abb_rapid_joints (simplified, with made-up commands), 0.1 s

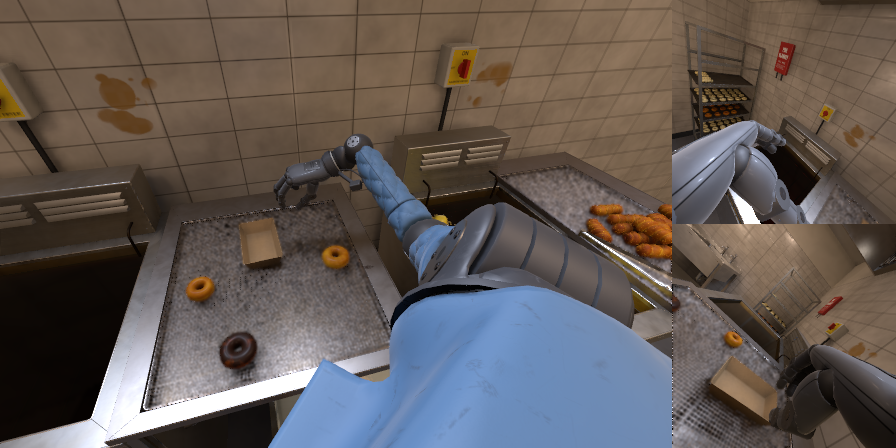R joints 20 47 24 68 87 -80 -74, 495 -569 163, 38 14 -92, 69 62 37, 26, tips 17 25 124, 25 68 124, 6 68 125, -13 40 67. L joints 86 31 -35 119 63 -98 108, 473 77 549, 21 -77 -60, -95 -31 5, 96, tips 17 13 122, 29 -106 123, 6 -107 125, -13 -40 67. Torso joints 458. Camera 76 -76 611, 39 -67 -63, -86 -50 0
T_ROB_R: MoveAbsJ [19.8,47.2,24.2,67.7,86.5,-79.9,-74.1], v10, fine, tool0;
T_ROB_R: g_MoveTo 26.1;
T_ROB_R: Set_thumb [16.7,25.3,123.7];
T_ROB_R: Set_index [25.4,68.0,124.4];
T_ROB_R: Set_middle [5.6,67.9,124.7];
T_ROB_R: Set_ring [-13.1,40.0,66.8];
T_ROB_L: MoveAbsJ [86.3,31.0,-35.4,119.0,63.2,-97.9,107.6], v10, fine, tool0;
T_ROB_L: g_MoveTo 96.0;
T_ROB_L: Set_thumb [16.8,13.0,121.8];
T_ROB_L: Set_index [29.1,-105.9,123.5];
T_ROB_L: Set_middle [5.6,-106.9,124.6];
T_ROB_L: Set_ring [-13.1,-40.1,67.2];
Set_torso [458.0];

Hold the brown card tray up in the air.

T_ROB_R: MoveAbsJ [19.7,43.3,23.4,63.6,88.3,-79.6,-87.8], v300, fine, tool0;
T_ROB_R: g_MoveTo 25.9;
T_ROB_R: Set_thumb [17.3,25.8,124.1];
T_ROB_R: Set_index [25.4,68.2,124.5];
T_ROB_R: Set_middle [5.6,67.4,124.3];
T_ROB_R: Set_ring [-13.1,40.0,67.4];
T_ROB_L: Set_thumb [16.8,12.6,122.0];
T_ROB_L: Set_ring [-13.0,-40.2,67.1];
